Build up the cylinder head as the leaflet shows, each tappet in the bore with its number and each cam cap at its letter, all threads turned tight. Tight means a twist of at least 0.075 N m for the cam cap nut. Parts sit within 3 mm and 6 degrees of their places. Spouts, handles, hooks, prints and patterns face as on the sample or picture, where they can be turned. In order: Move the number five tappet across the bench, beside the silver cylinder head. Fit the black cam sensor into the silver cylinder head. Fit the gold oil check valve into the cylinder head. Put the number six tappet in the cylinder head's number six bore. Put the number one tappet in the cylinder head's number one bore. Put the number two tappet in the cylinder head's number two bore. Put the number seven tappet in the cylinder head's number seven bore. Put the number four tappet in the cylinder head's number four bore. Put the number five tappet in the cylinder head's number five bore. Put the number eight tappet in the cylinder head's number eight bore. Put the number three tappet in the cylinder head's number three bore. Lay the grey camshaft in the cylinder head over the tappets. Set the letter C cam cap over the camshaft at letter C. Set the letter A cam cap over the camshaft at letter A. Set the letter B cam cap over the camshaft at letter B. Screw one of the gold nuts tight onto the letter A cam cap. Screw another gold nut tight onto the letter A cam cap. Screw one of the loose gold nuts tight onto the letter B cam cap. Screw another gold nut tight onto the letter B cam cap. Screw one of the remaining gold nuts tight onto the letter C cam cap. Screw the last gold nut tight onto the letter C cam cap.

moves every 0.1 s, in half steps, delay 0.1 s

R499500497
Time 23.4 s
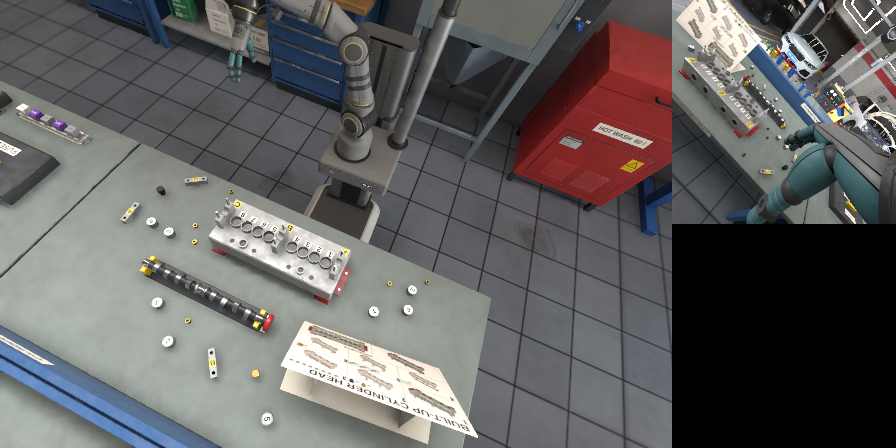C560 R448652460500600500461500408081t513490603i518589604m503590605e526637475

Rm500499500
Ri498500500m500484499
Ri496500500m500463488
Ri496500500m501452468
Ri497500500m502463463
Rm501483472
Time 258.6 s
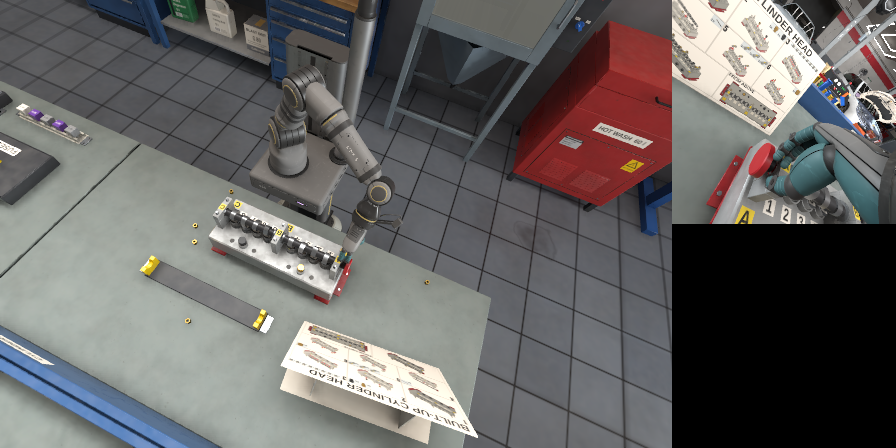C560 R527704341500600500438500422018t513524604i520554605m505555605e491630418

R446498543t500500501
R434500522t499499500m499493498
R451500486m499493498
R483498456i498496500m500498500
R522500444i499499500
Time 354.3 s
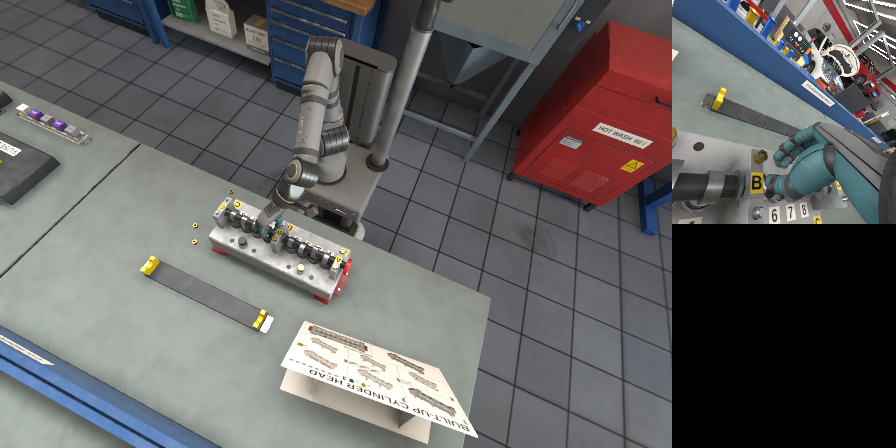C560 R470704354500600500413500451018t513524605i520555605m506555605e505626438

R532500438
R549498464
R554498490t512503501
R530500530t514506500
R498500559t504502500
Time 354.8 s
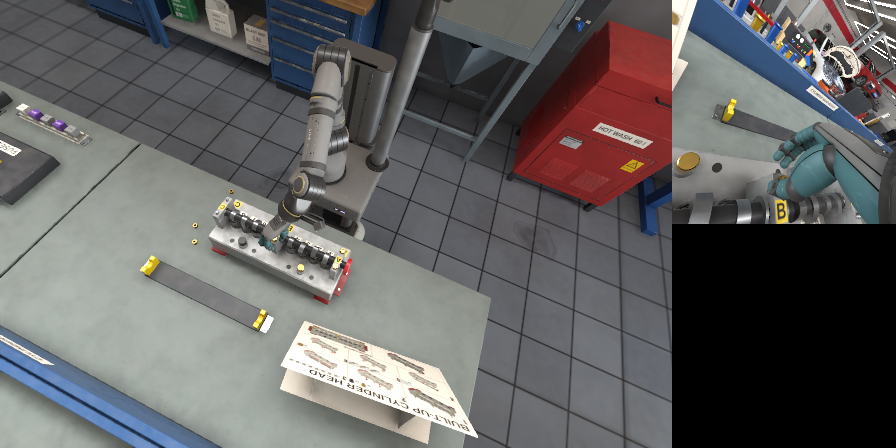C560 R478704346500600500413500451019t512523605i520555605m506555605e507626434

R467500560t500500499
R443502548t498499500
R444500511m496490497
R465498472
R502500441m500499500
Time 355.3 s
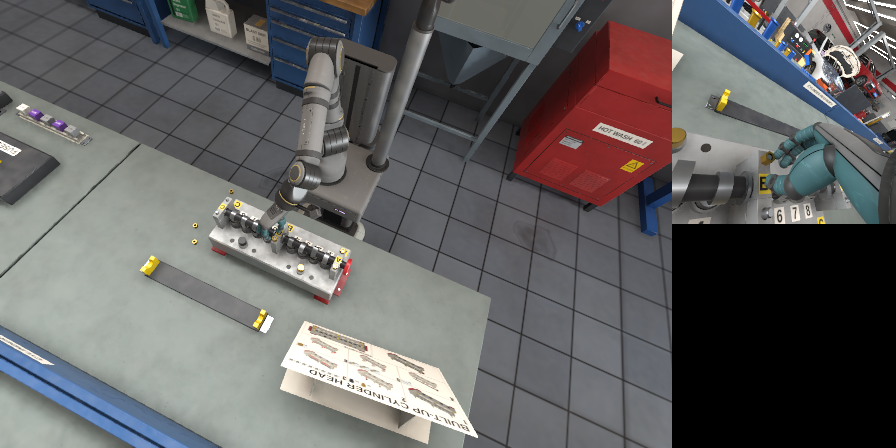C560 R471704354500600500413500451019t513524604i520555605m505554605e505626438

R530502437
R551500458
R562500477t512503501m500501500
R552500498t513506500
R533500514t503502500
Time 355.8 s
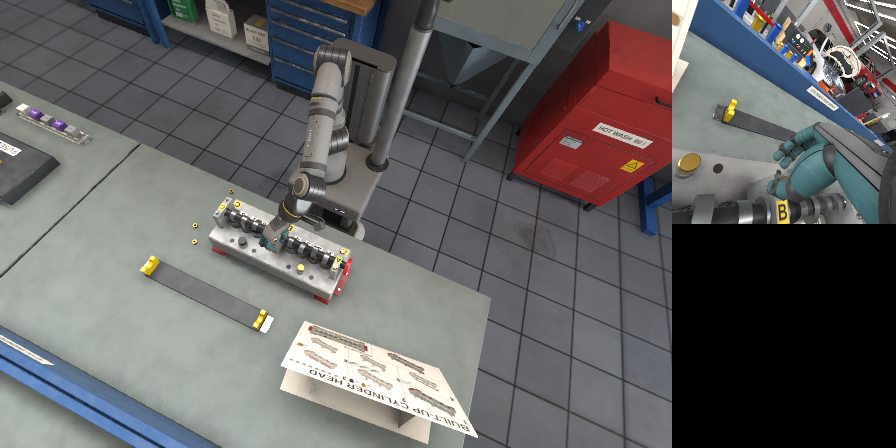C560 R478704345500600500413500451019t512523605i520555605m506554605e509625432

R515500519
R502500519t498500500
R491500518e482502520
R485500517t499500500e482502520
R483500516e485502517
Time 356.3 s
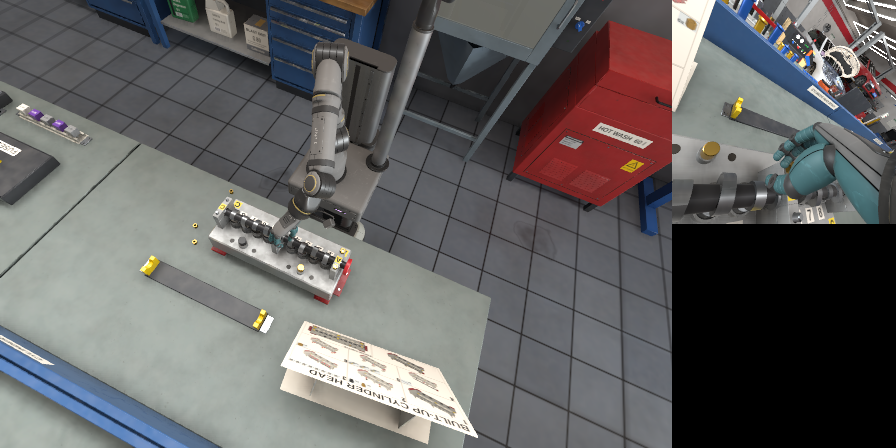C560 R481704349499600500413500451018t513524605i520555605m506555605e507626435

R480500515
R475500515m499500500
R473500514
R472500511m498501501
R471500510m497503501
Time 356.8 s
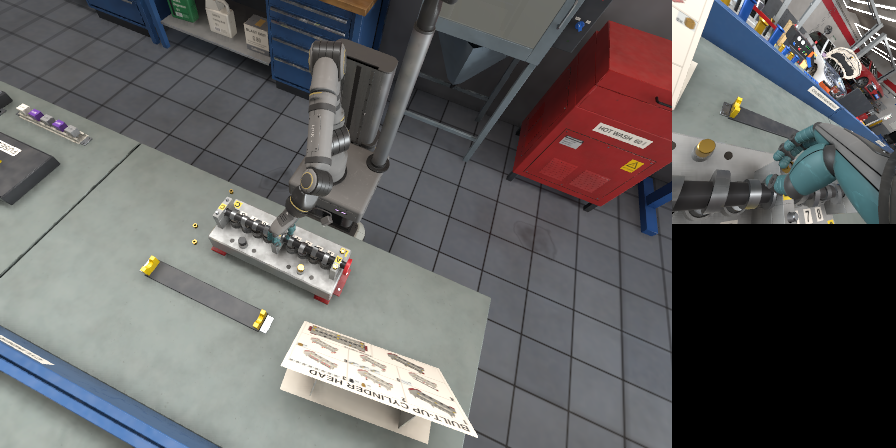C560 R480704349500600499414500449017t513524605i520555605m507552604e505626438

R469500509
R469500509m497507502
Rm497509502
Rm497511503
Rm497513503
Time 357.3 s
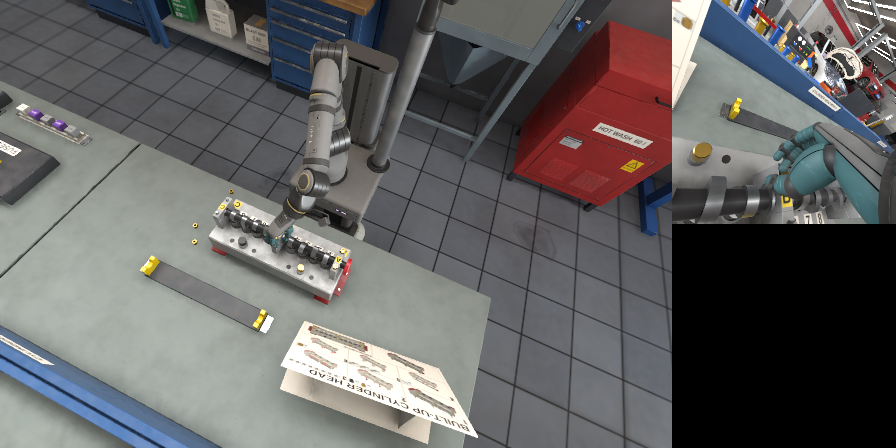C560 R478705348500600499414500449014t513524605i520555605m506547603e505626436

Rm497515504
Rm496517504
R472498516m496518504
R472498502m496520504
R471496491m496520504
R491492482m498506501
R509486482m502493499
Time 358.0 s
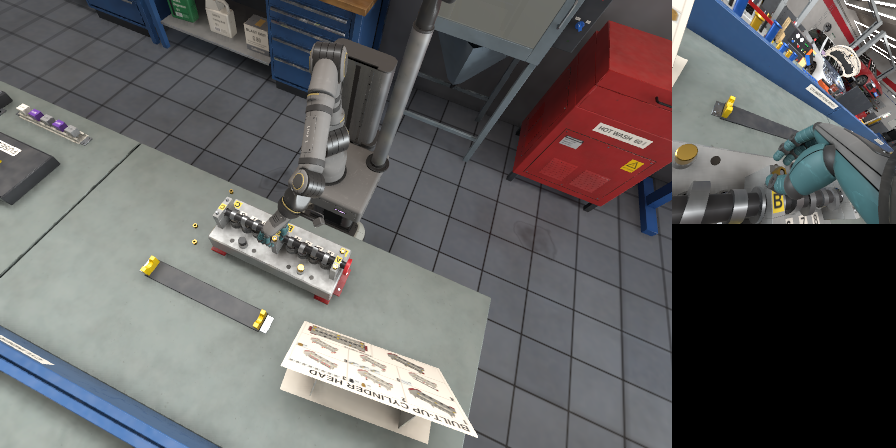C560 R474704348500600500413500451024t513524605i520555605m502566607e507626433

R505480504m503489499
R491478522
R485480535m502495499
R484484534
R489490523
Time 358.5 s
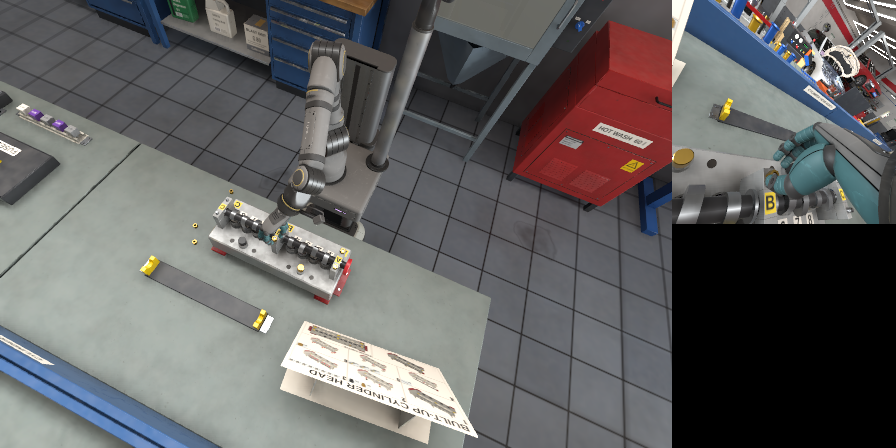C560 R474701350500600500413500451019t513524605i520555605m505556606e505626438

R494496513
hold
hold
hold
R499502502500514500500
R500502504500528500500
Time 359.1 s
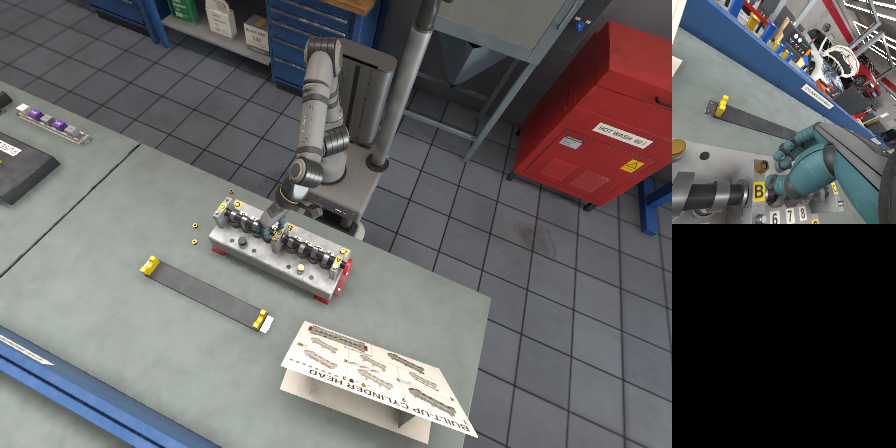C560 R473700353500600500413500451018t513524605i520555605m506555605e503626441

R500502504500538500500
R500502504500542500500
R502504505500542500500
R501504507500542500500
R501504507500540500500
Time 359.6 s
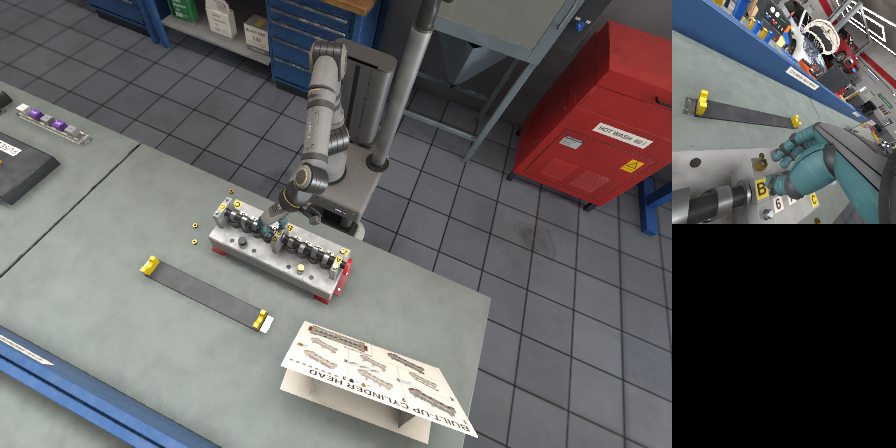C560 R474700354500600500403500475018t513524605i520555605m506555605e506626436

R501504507500538500500
R500510509500528500500
R498516513500512500500
R495516511500488500500
R491510505501470498500
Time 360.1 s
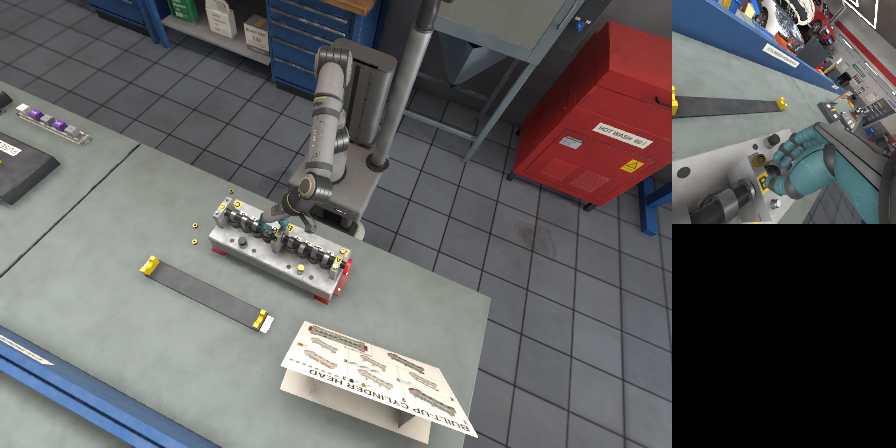C560 R474702356499600500400499498018t513524605i520555605m506555605e509625432

R489506499500458500500
R488504497500456500500
R488506497500454500500e475504537
R487504494500458500500
R484504477500478500500
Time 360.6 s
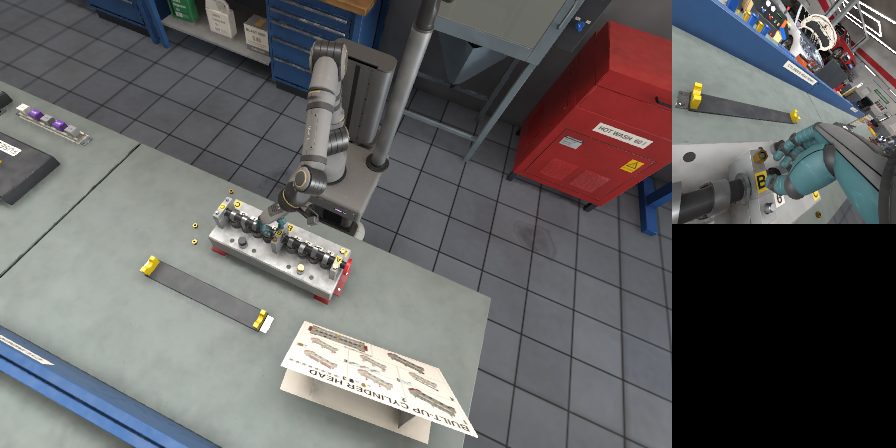C560 R472704356500600500404500472018t513524605i520555605m506555605e506626438

R482502458500504500500
R498500439500522500500
R518500435500528500500
R540500453498528499500
R552500476498528499500t513502501
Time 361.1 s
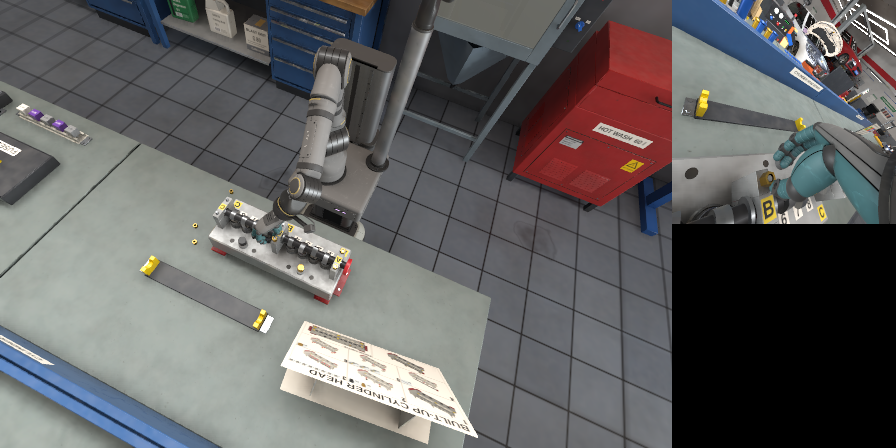C560 R471704348500600501404500473019t498523603i520555605m506555605e511626426

R546500511498530499500t517503502
R520500552500530500500t507502500
R490498566500528500500t501500500
R465502568503526499500
R448502544503520499500t499500500m494490497
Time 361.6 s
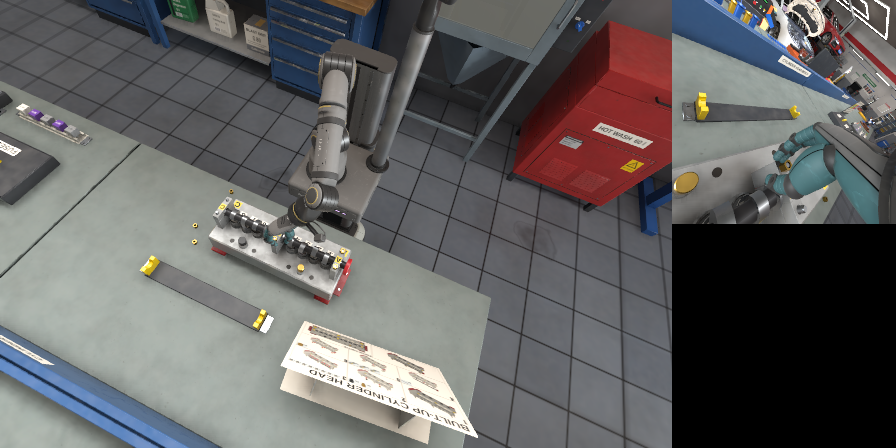C560 R477704350500600499400500492022t514524605i521554605m509564607e510626429

R445500509m497490497
R456500481i496505501m498492497
R493498441m499499500
R527502435m500502501
R541502451t508507499i501500500m501503501
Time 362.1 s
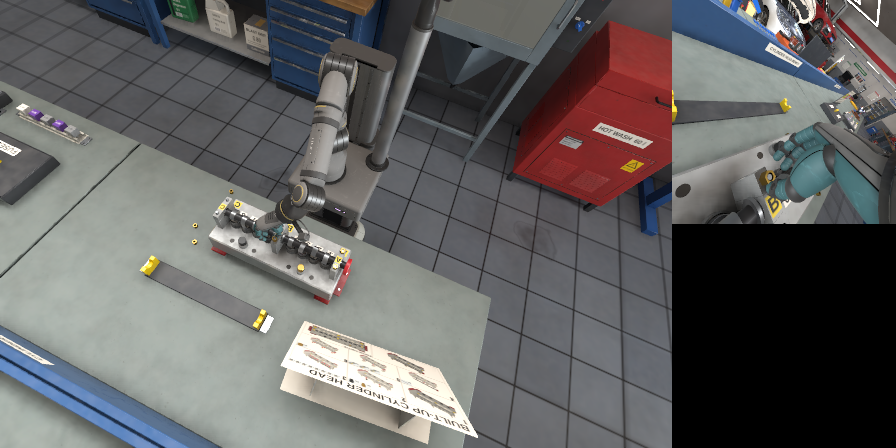C560 R472704348500600500400500499023t507518605i519555605m504552604e514627420

R541502480i501499500
R532498498t501501500
R518500509
R508500515
R501500521
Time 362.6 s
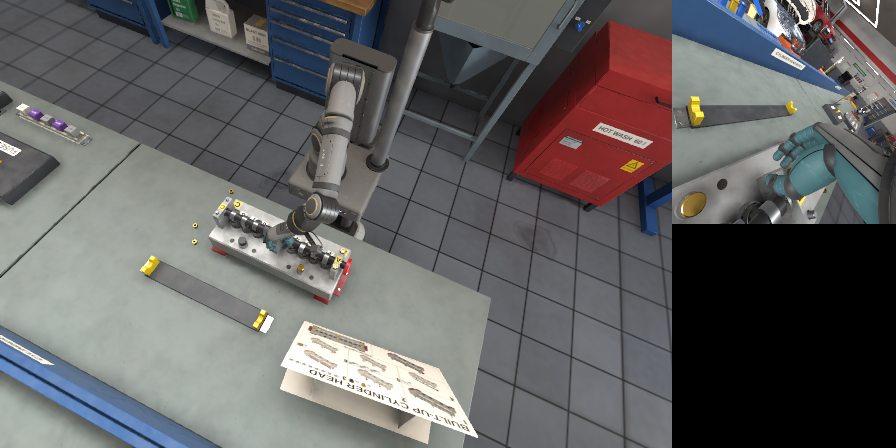C560 R479705344500600500400500499018t513524604i520554605m505554605e516627419

R496500522
R492500521
R488500521
R484500523m499501501
R482500523
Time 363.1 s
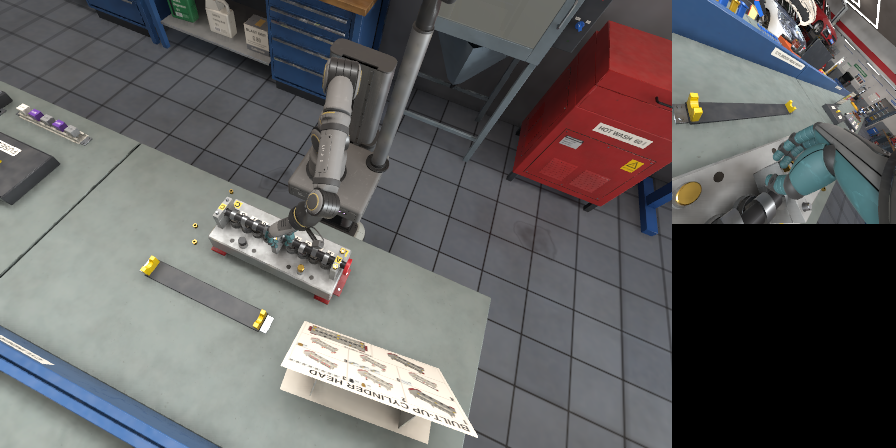C560 R479704347500600499400500497017t513524605i520554605m507553604e514626423

R480500524
R478500523m497504501
R476500522
R476500522m497507502
R478498523m497509503
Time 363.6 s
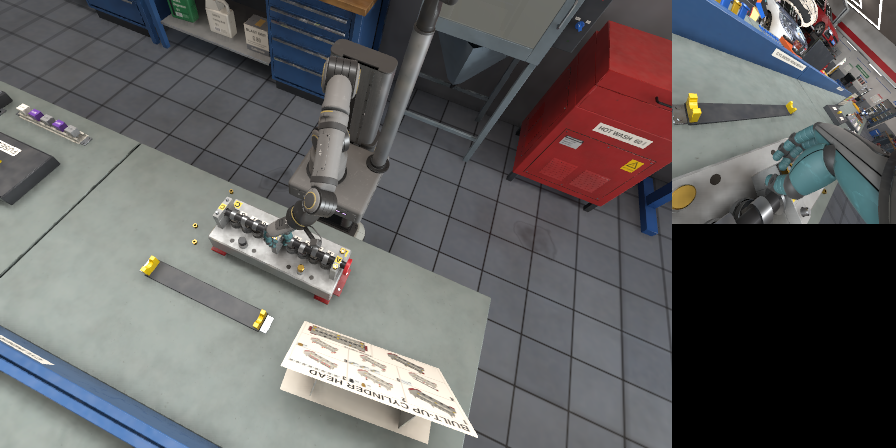C560 R477705347501600499400500496015t513524605i520554605m507548603e513626423

Rm496512503
Rm496514504
Rm496515504
Rm496517504
R482498524m496518504
R477498516m495519504
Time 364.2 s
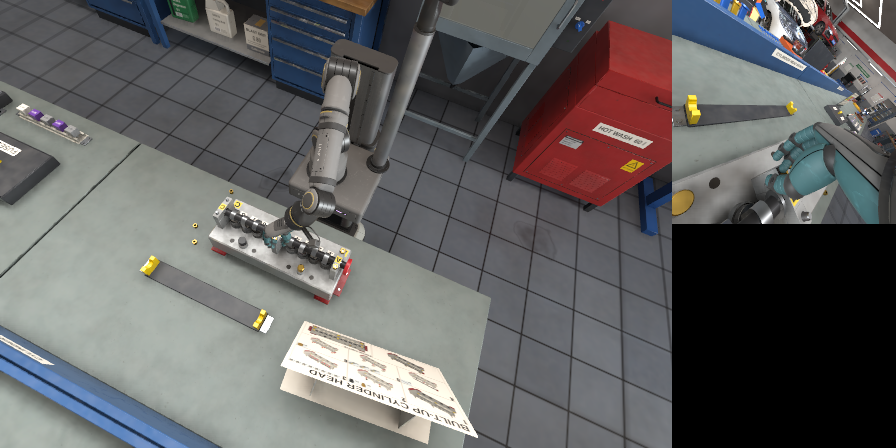C560 R477705346501600498400501496014t513524605i520554605m505548603e513626423

R471498504m495520504
R478494500m495518503
R498486486m502497499
R506480501m504489498
R505478522
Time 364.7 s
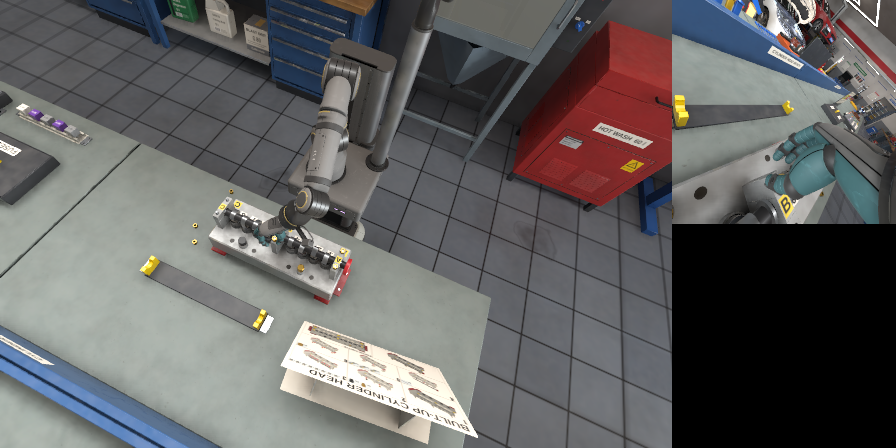C560 R473703346500600500400500499023t513524605i520554605m502564607e514627421

R503480535m502493499
R504484538
R503490526
R500496513
hold
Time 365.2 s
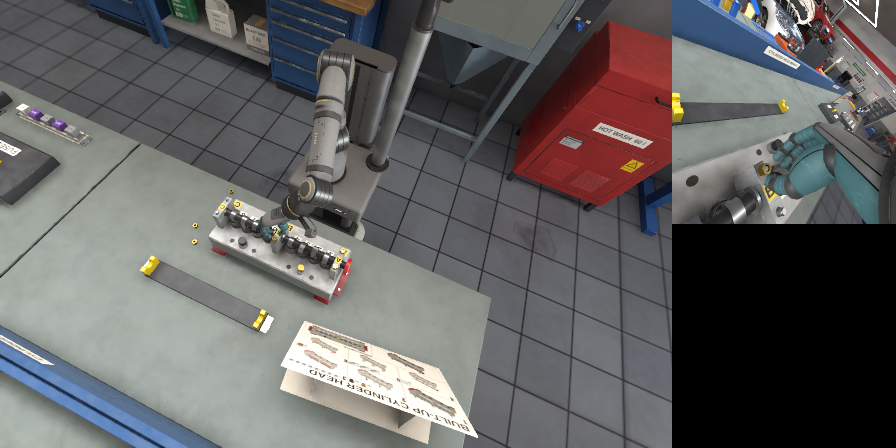C560 R475699352500600500400500499018t513524605i520554605m505555605e510626429

hold
R496482505500506500500t500497500i500503500m500503500
R490468511500512500500
R480466524500524500500
R472478535500536500500
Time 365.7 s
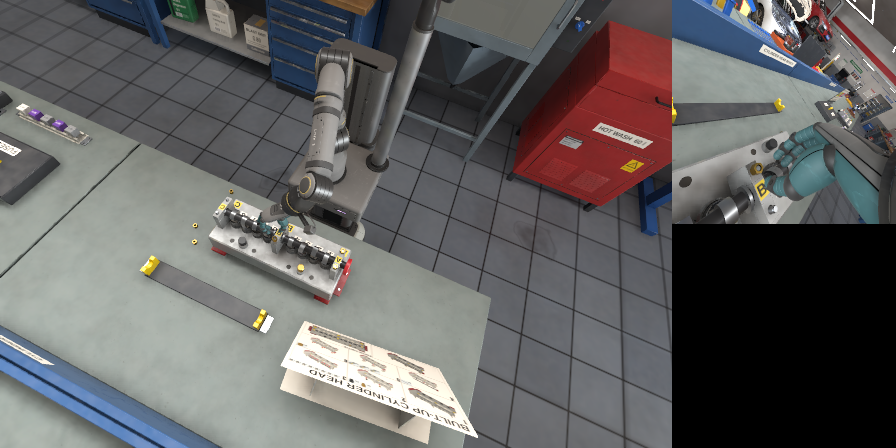C560 R473696354500600500400500505023t513521605i520557605m505557605e509626430

R465490545500544500500
R461498548500548500500
R460502550500548500500
R460506550502550501500
R460510552502548501500
